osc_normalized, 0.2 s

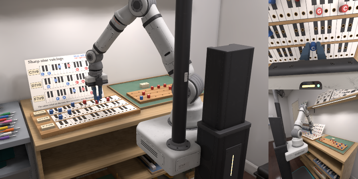R 486 253 95, -1 -1 -100, 3 -100 1, 17. Base. Camera -757 701 586, 83 -45 -33, -48 -88 -2

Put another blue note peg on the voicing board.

[-0.036, 0.257, -0.057, 0.000, 0.000, 0.000, 0.99, 0.000, 0.000, 0.000]
